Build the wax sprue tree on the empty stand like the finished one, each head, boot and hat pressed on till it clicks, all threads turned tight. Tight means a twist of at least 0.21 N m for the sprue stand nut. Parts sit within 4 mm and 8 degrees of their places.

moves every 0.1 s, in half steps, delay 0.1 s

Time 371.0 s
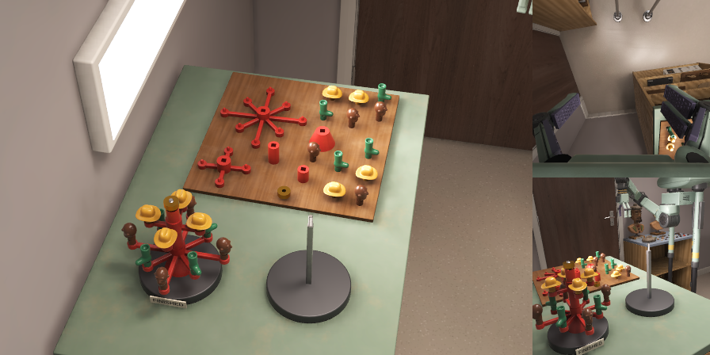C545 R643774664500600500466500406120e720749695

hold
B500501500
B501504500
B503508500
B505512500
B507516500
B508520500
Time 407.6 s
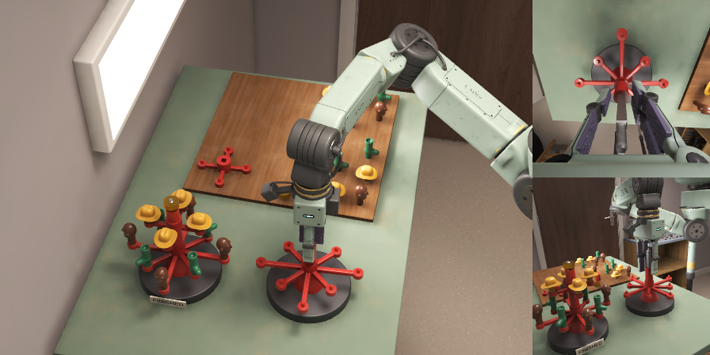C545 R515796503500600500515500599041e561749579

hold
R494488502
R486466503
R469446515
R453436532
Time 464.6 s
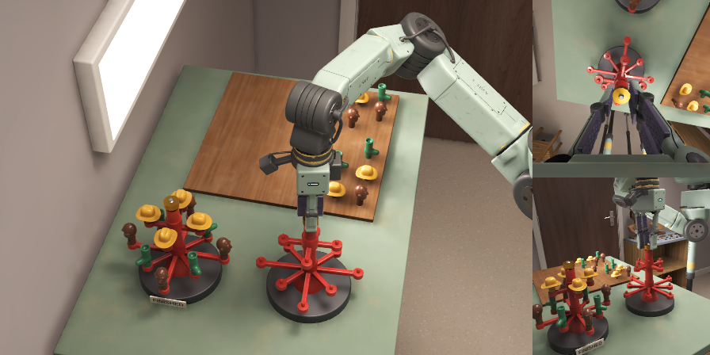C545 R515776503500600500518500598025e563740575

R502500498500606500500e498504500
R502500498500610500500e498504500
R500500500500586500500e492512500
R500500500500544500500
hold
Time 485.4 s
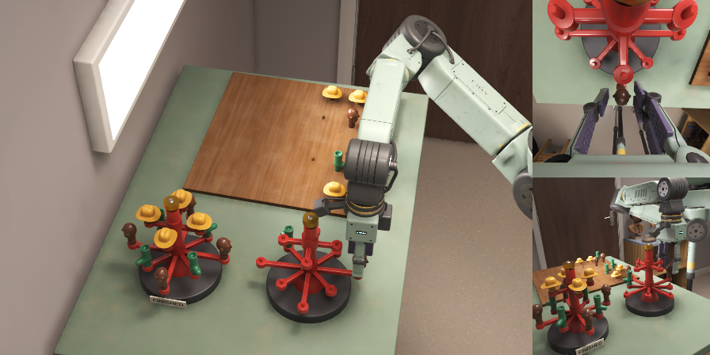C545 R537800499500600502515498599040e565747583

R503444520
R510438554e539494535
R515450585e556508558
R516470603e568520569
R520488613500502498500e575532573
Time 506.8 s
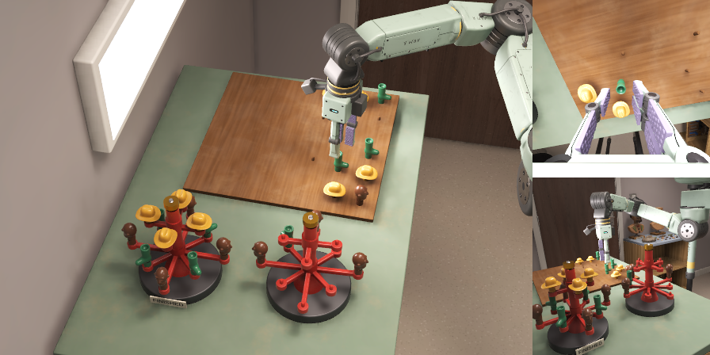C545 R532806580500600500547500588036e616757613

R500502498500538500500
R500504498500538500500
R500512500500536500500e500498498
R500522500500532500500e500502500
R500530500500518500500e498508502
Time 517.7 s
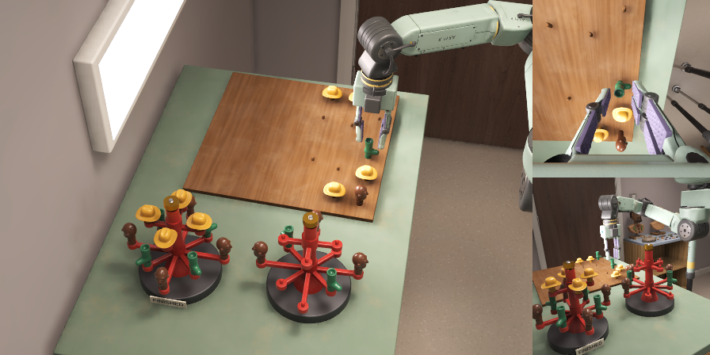C545 R550811589500600500597500477034e636760614

R500518500
hold
hold
hold
R500498500500500500465
hold
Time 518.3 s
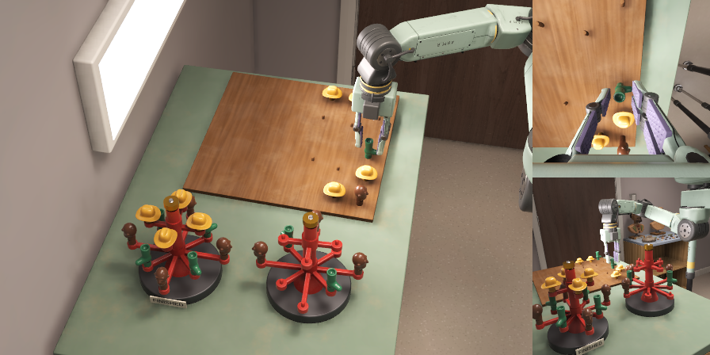C545 R550813589500600500597500476034e636761614

R500500500
hold
hold
hold
hold
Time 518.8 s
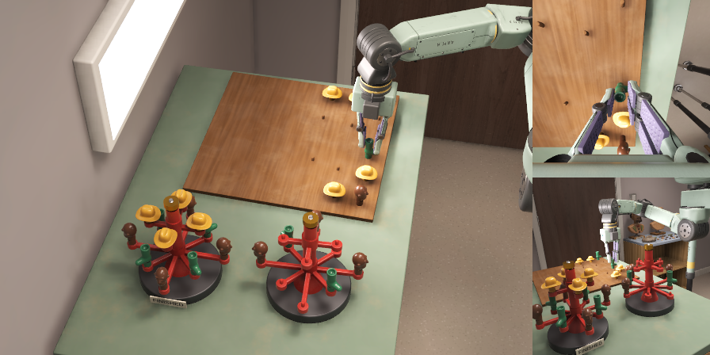C545 R550813589500600500597500476020e636760614

hold
R500488500
R500466500
R499448484500496500500
R496442456500490500500
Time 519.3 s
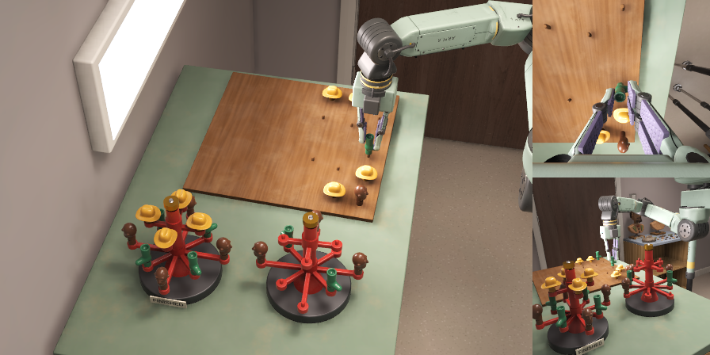C545 R550807588500600500597500477020e636757613

R493446428500480500500
R489454406500472500500
R486464395500466500500e438478494
R484470395500462500500
R484474397498460498500
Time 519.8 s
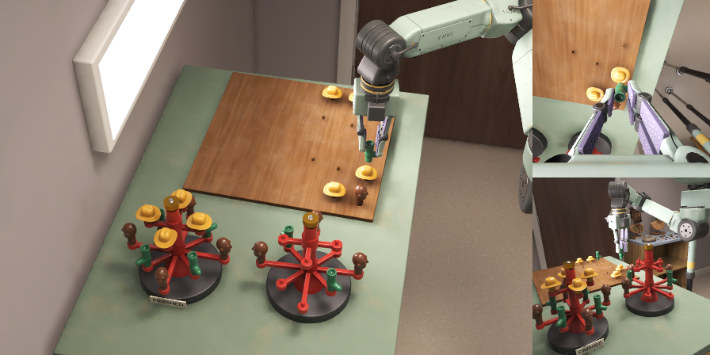C545 R547795565500600501600500502020e623750611

R484478399498460498500
R480480399498460500500
R478484399498460500500e415486475
R474486399498462500500e409488469
R470490397498464502500e403490460
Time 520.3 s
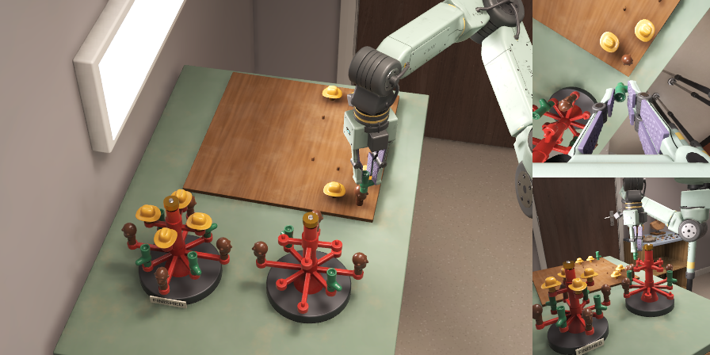C545 R541790538501600501593499538020e600744604

R464496395500466502500e386512456
R456502396500470500500e382518446
R453510412498478500500e404510444
R456514436498488502500e436502454
R467512463500494502500
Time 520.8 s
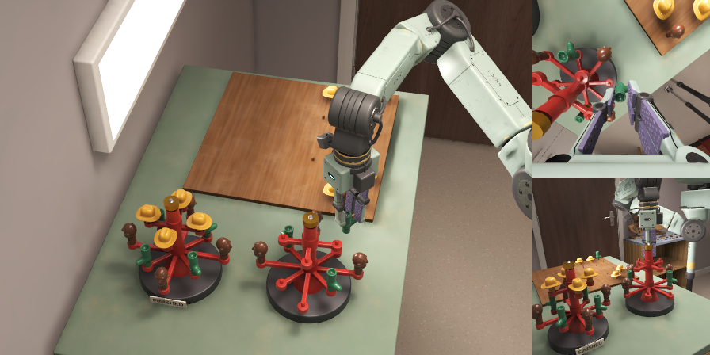C545 R531791514501600501581499558020e575746591

R483508485
hold
hold
hold
hold
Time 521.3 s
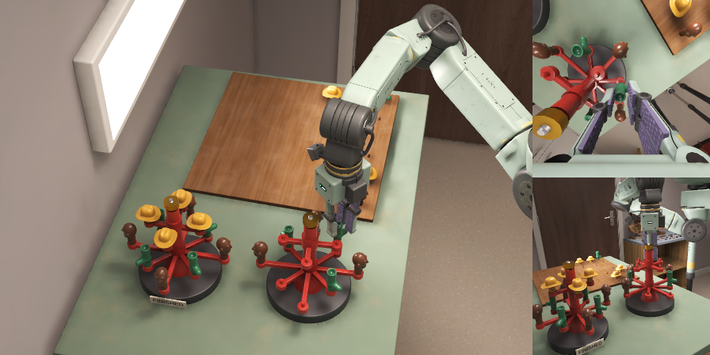C545 R528792512500600501581500559020e573746589

R500512500500498500500
R500524500500496498500
R500524500
R500516500
R500512500
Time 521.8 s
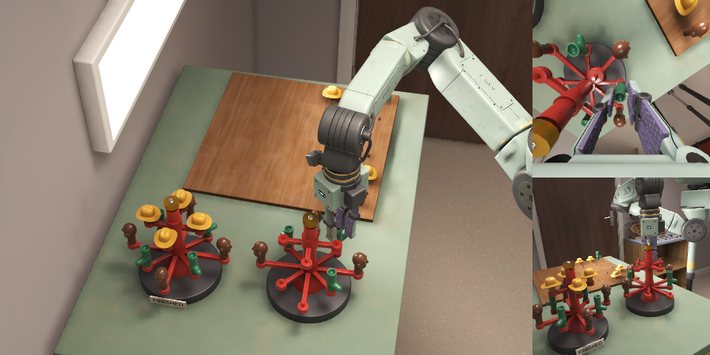C545 R528797512501600501580499561020e572748590

R500512500
R500508500
hold
hold
R500506500
R500514500
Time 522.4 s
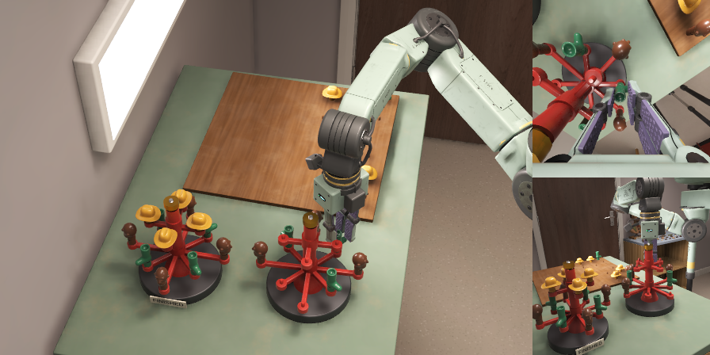C545 R528798512501600501580499560020e572748590

R500520500
R500530500
hold
R500526500
R500512500
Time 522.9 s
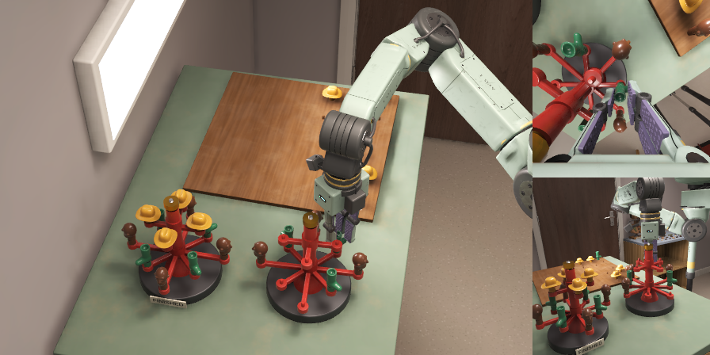C545 R528799512500600501580500560020e572748590

R500500500
R500496500
hold
hold
R502496500500500500515
hold
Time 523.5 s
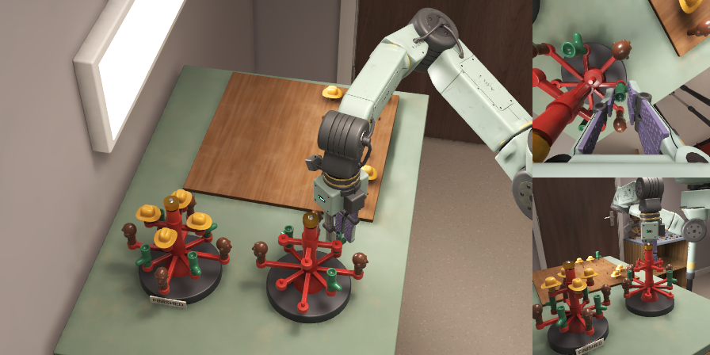C545 R528799512501600501580499560021e572748590

hold
hold
hold
hold
R500486500
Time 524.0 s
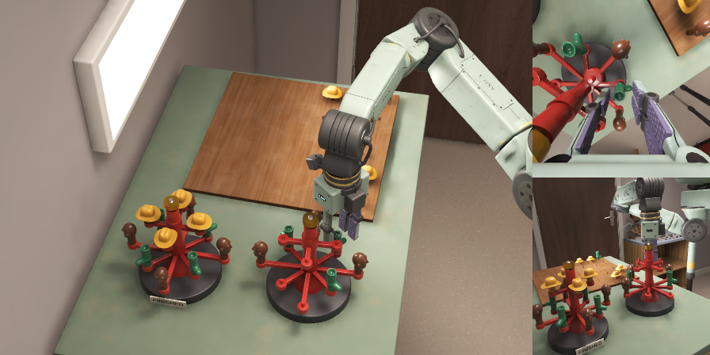C545 R529798512501600501580499560035e572748590

R500462500
R505452524500502500500
R518462565500508500500e549498538
R526480599500514500500e572514559
R528494611500520500500e586520563
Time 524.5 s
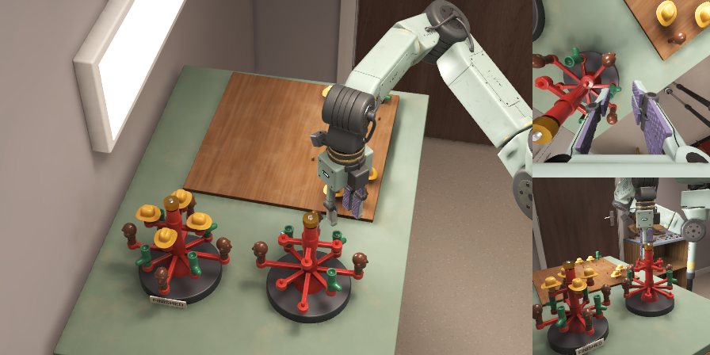C545 R532789524500600501583499556035e581747596

R530502613500524500500e592520559
R530504611500524500500e590522551
R530506611502526500500e590522543
R530508611502528498500e589524535
R530510611500530498500
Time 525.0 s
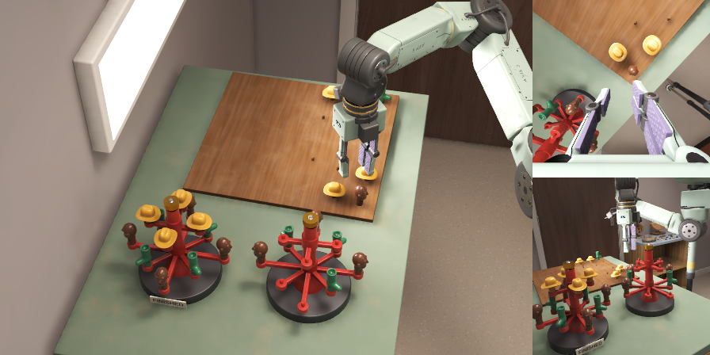C545 R540790554500600500594500535035e606753610

R528510611500530500500e595504518
R528512613502530500500e598488508
R530512611502530500500e586496503
R530514613500530500500
R528514611500530500500
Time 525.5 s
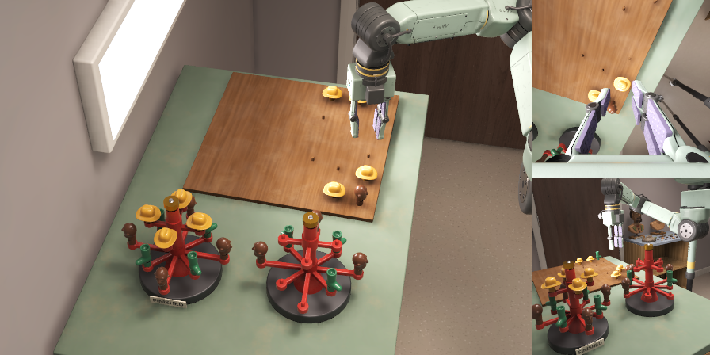C545 R547794583500600499600500508035e630755613

R528516609502530500500
R530518609502530500500e556490490
R530518611502528500500e550484488
R528518611502526500500
R528524611502522500500
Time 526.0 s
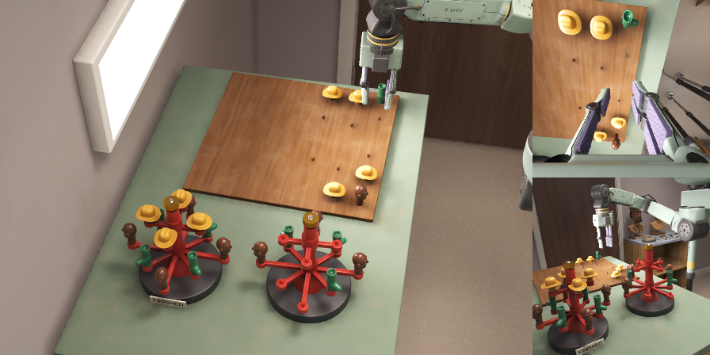C545 R555798613500600500598500482035e643756611

R528526607500520500500
R525528593500516500500
R519532573502510500500
R508526544502506500500
R503514518502502500500
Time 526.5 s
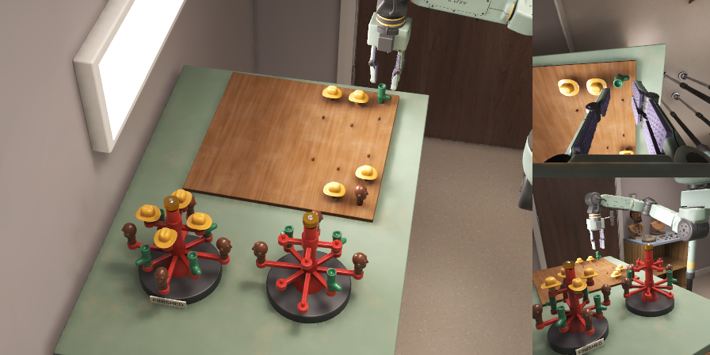C545 R561806635500600499595500470035e647760612

hold
hold
hold
R498516500500492500500
R496532500500484500500
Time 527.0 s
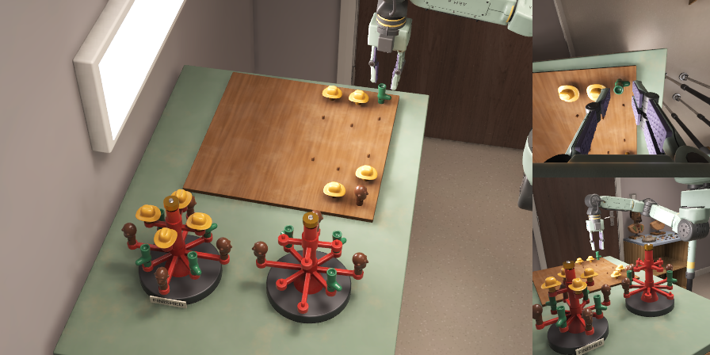C545 R561807635500600500596500472035e647761612

R496536500500486500500
R498528500
R500516500
hold
hold
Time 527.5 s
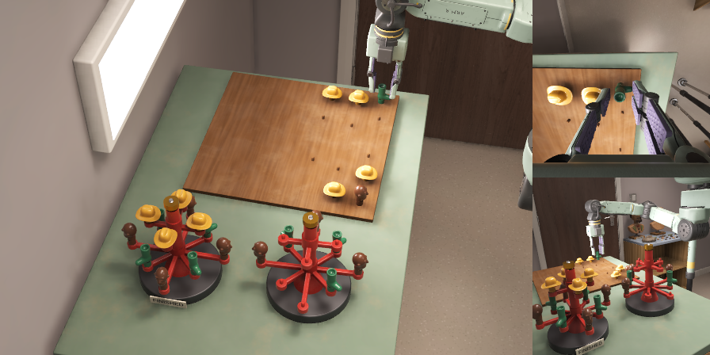C545 R560813635500600500597500478035e647764613

hold
R500500500500500500465
hold
hold
hold
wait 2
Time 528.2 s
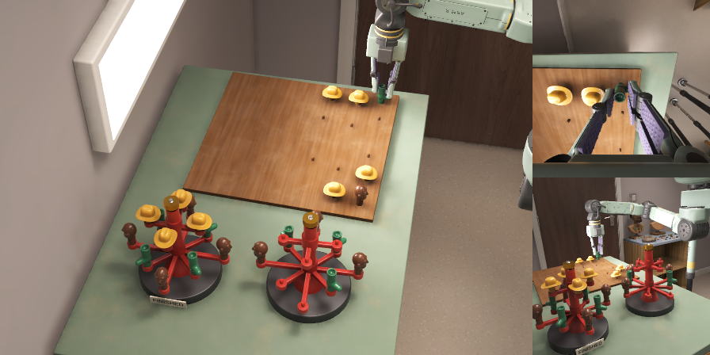C545 R560813635500600500597500478021e647764613

hold
hold
R500488500
R500466500
R493448486500494500500
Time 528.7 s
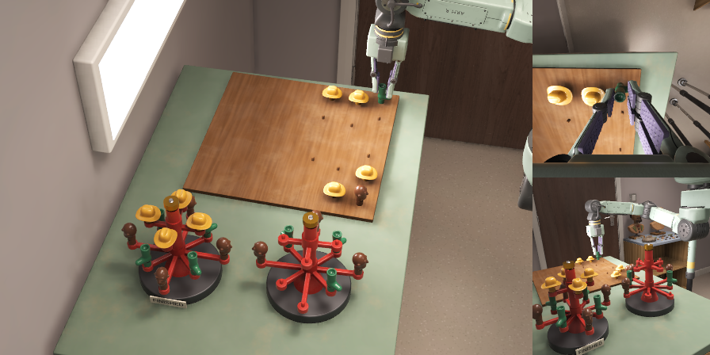C545 R560811635500600500597500478020e647763613

R478446457500484500500
R461448428500470500500
R449450408500456500500
R446454400500444500500e444486504
R444456396500434500500
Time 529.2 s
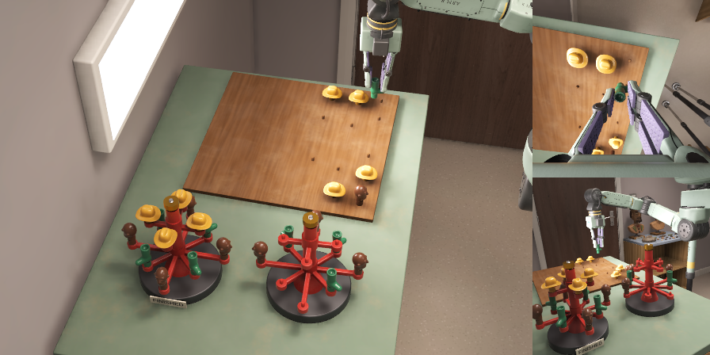C545 R552797619500600501600500503020e638756612

R442458392498426500500
R442458392498420500500
R442460392498416500500
R442462390500412500500
R444466394500412500500
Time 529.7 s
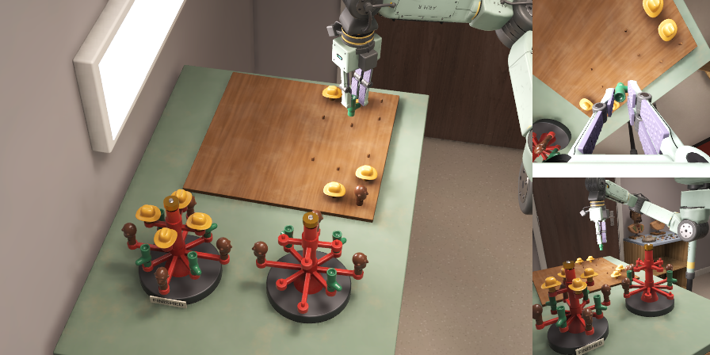C545 R537786591500600500573500568020e618753611

R444466392500408500500e415470473
R446470396498408500500e415468467
R448470396498406500500e409486467
R448472398498406500500
R450476398500408500500
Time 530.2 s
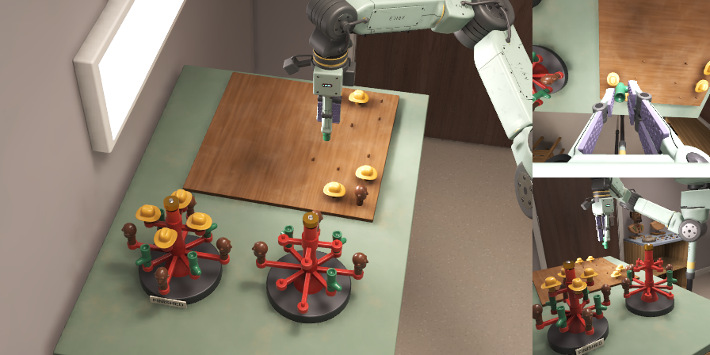C545 R522778563501600500498500600020e593748603

R450476396500408502500
R452478398500410502500
R452480398498410500500e422486437
R450482396498408500500e429478427
R452484392500408502500
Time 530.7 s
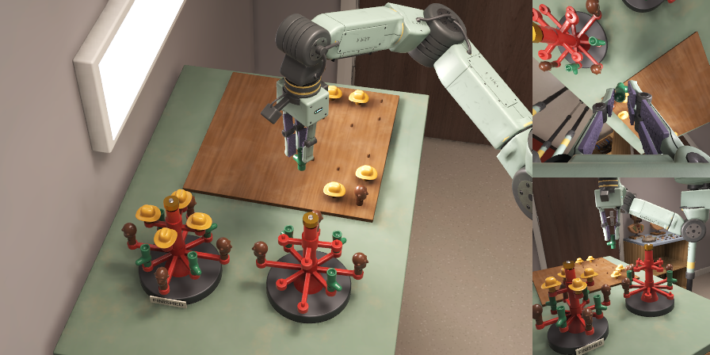C545 R509772535501600500424501565020e570745587

R452488390500408502500
R452494386500408502500
R456504384498410500500
R464522385500412502500
R476546389500414502500
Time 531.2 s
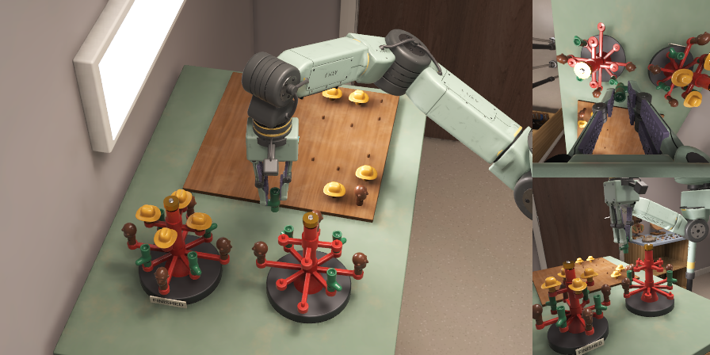C545 R497770505501600500401501487020e552748562

R497568420500430502500e473528467
R523586461498450500500e495526518
R534584495498470500500e508528546
R532564513498488500500
R521538515498496500500
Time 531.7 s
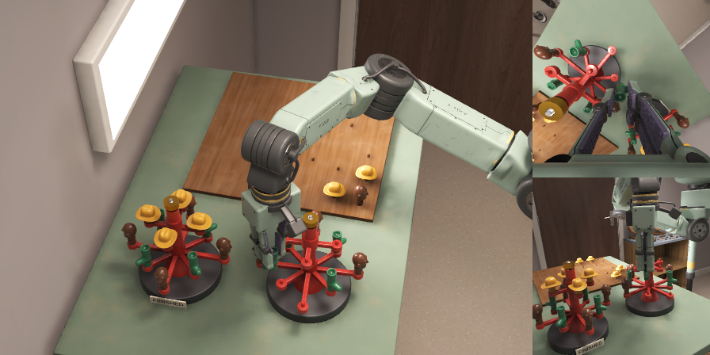C545 R500789492500600501419500442020e549755564

R510514508
hold
hold
hold
R500512502500498500500
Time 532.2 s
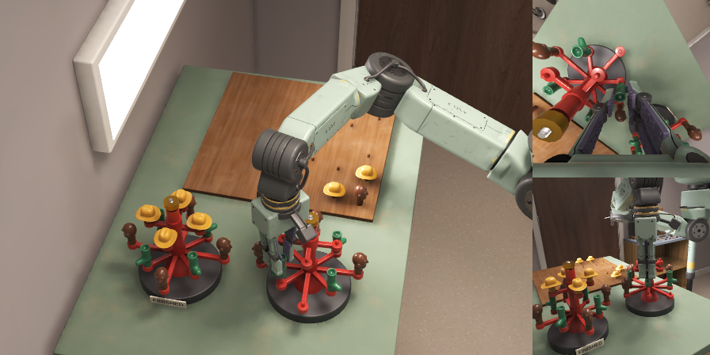C545 R502792493500600500419500441020e550756566

R500522502500494502500
R500524502
R500518500
R500512500
R500510500
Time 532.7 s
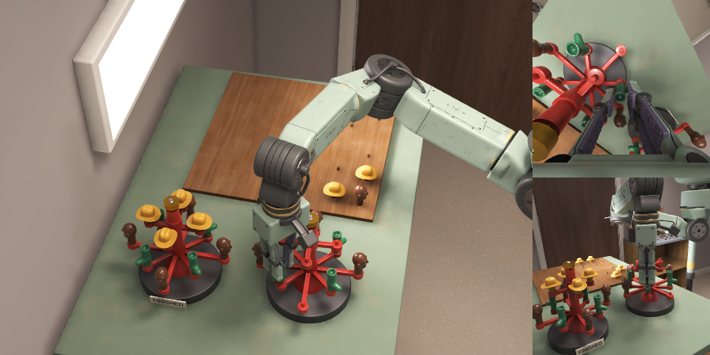C545 R502797493499600500421499439020e550758567

R500506500
R500504500
hold
hold
R500506500
R500514500
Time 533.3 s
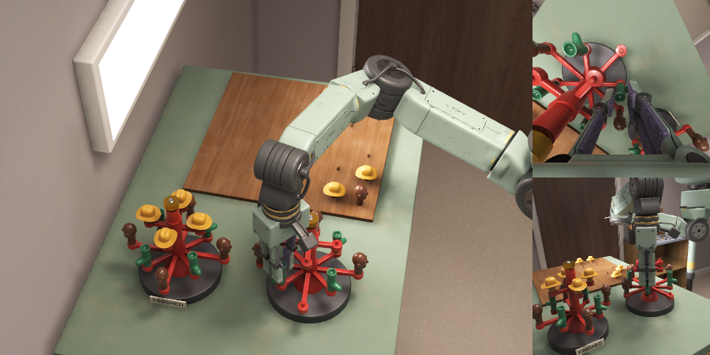C545 R502798493499600500421499439020e549759568

R500520500
R500528500
R500530500
R500526500
R500512500
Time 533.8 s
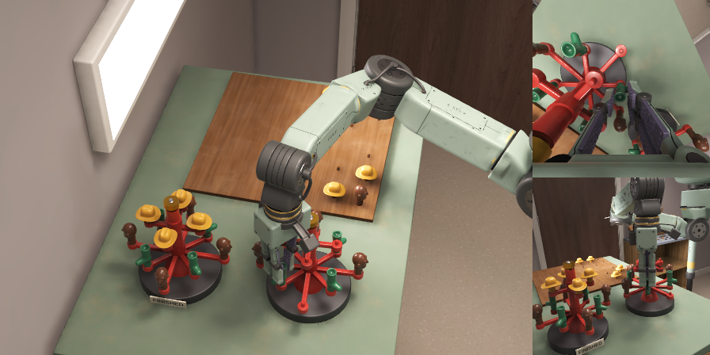C545 R502799493498600499421498439020e549759568

R500498500
R500494500
hold
hold
R500494500500500500519
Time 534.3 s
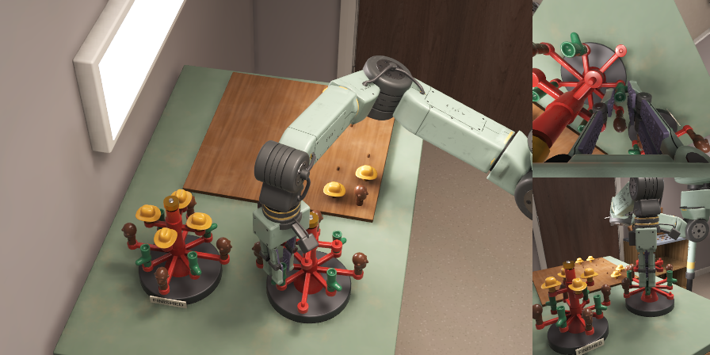C545 R502799493499600499421499439020e550759568

hold
hold
hold
hold
hold
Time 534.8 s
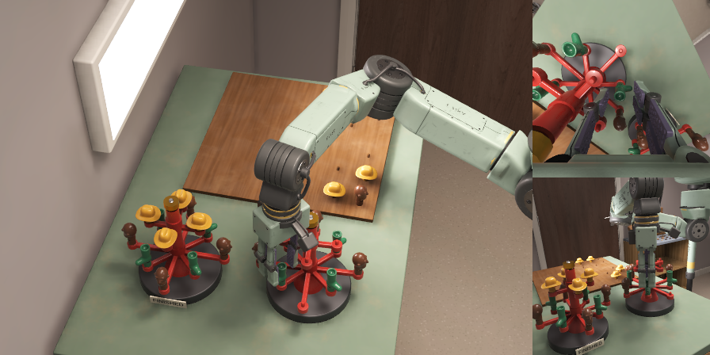C545 R502798493499600499421499439039e550759568

R500488500
R500464500
R498438510
R491416524500498500500
R494424552500492500500
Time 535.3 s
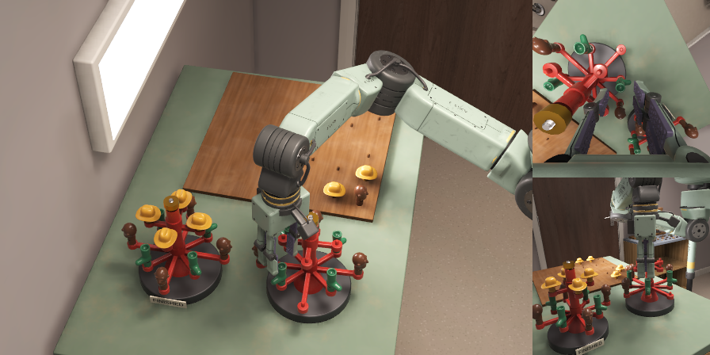C545 R501786496499600499421499439039e551753566

R509450580500486498500
R526476603500478498500e551490574
R544500604500474500500e565494586
R558514596502470500500e571502587
R565526590502466498500e581500583
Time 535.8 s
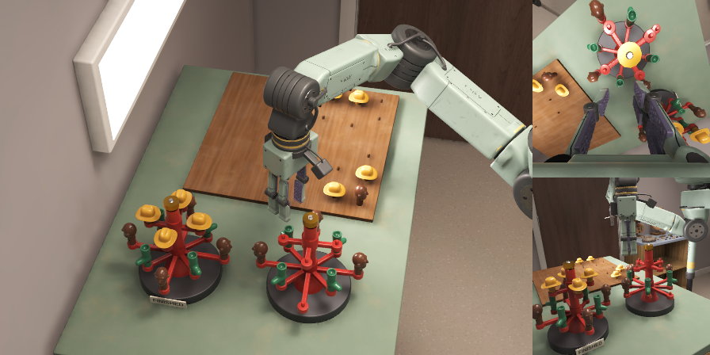C545 R509781520499600499435499424039e565751585

R567534587502466498500e583510579
R571538585500466498500e589512575
R571542581500468498500e592514567
R573548579502468498500e592524561
R575552575502470498500e600520554
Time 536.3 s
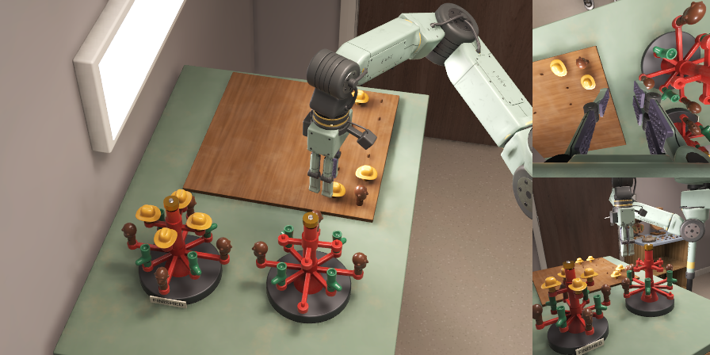C545 R528791542499600500461500408039e589755604

R571556571500474498500e604518546
R562556558500480498500e597504532
R546554544500486498500e575508523
R527538525500492498500
R512520510
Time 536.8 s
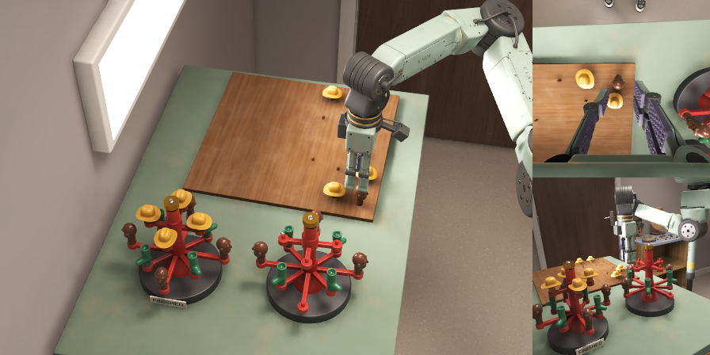C545 R542804555500600500477500403039e610758612

hold
hold
hold
R500522500
R500542500
R500548500
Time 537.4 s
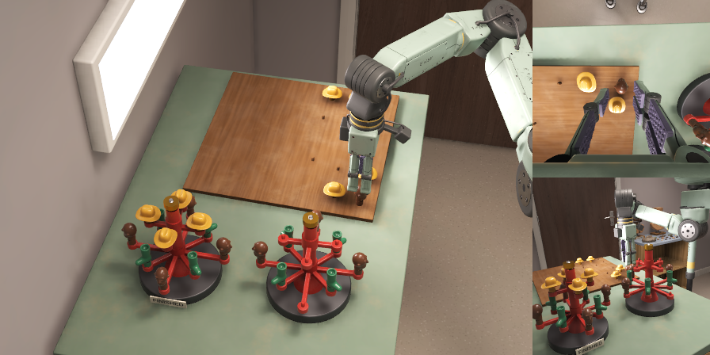C545 R542808555500600500477500403039e611761613

R500536500
R500520500
hold
hold
R500500500
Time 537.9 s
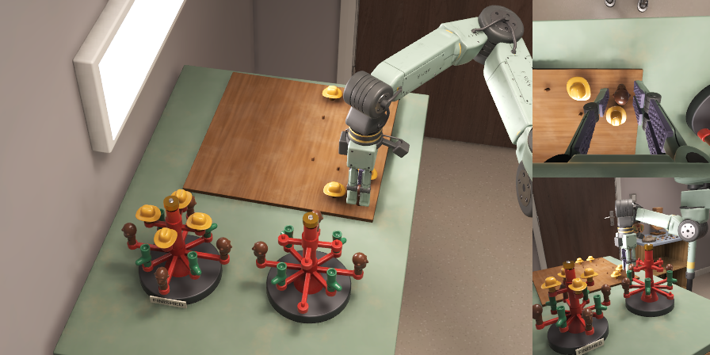C545 R542815555500600500477500403039e611763614

R500500500502502500460
hold
R500500500500500500500
hold
hold
hold
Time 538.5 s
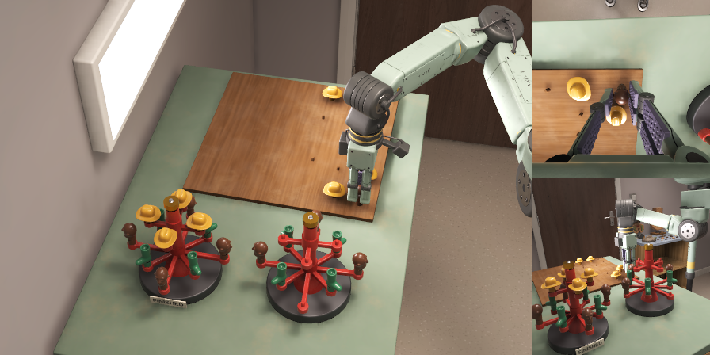C545 R542815555500600500476500403025e611763614

hold
hold
R500496500
R500476500
R500454498
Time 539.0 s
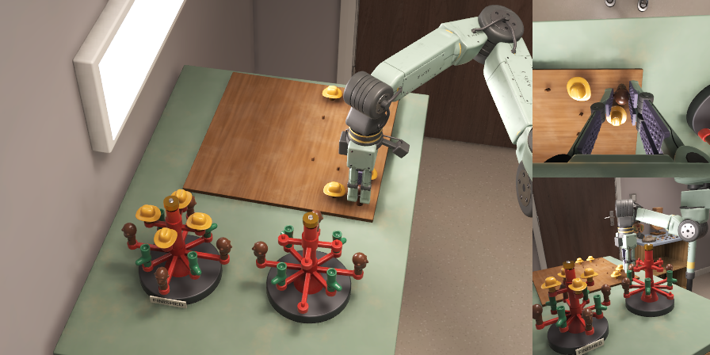C545 R542814555500600500476500403024e611762613

R497434486500504500500
R493426468500510500500
R488420444500522500500e461432467
R483420421500532500500e454420456
R479420407500540500500e432436451
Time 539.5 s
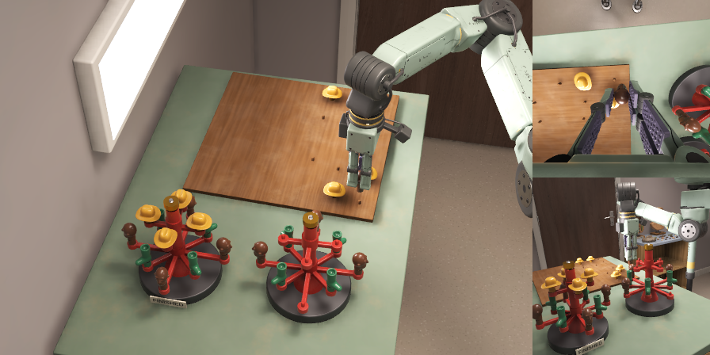C545 R541795547500600500465500406024e603747607

R478428403498546500500e422456449
R476436397498552500500e414468445
R474440395500556500500e408476437
R472446391500558500500e407484430
R470452391498560502500e411486423
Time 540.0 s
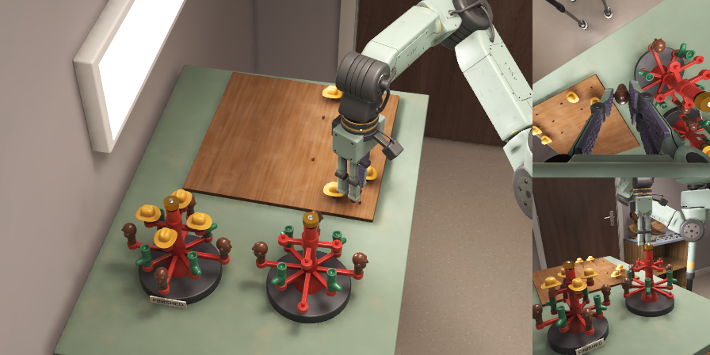C545 R534777520500600501428501431024e580739590

R468460389498562502500e413488413
R464470387500564502500e417494407
R458486386500564500500e420502401
R452506392498562502500e427514405
R449538410498556502500e439528424
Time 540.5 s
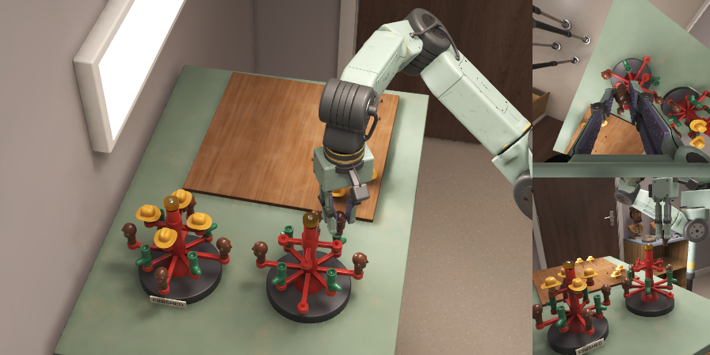C545 R525769491501600501402501480024e559738565

R445570428498550502500e452532444
R451592464500536502500
R460598495500522502500
R474580513498510502500
R483556515498504502500
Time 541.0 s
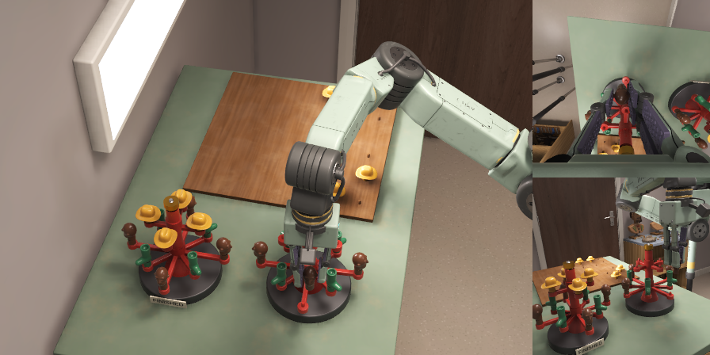C545 R513789479500600501401500514024e550747559

R492528510
R498510506
R500500502500500500500
hold
R500502500
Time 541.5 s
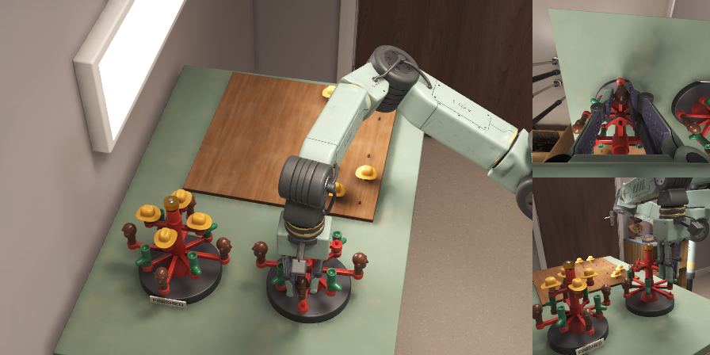C545 R511794480500600500401500515024e550748561

R502512500498502500500
R504520500496504502500
R504520502496504502500
R500516502
R500514500
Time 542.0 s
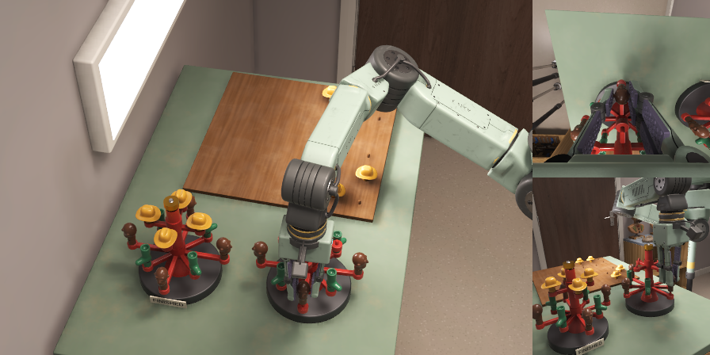C545 R512798481499600498401499517024e551750563

R500512500
hold
hold
hold
R498512500
R498518500
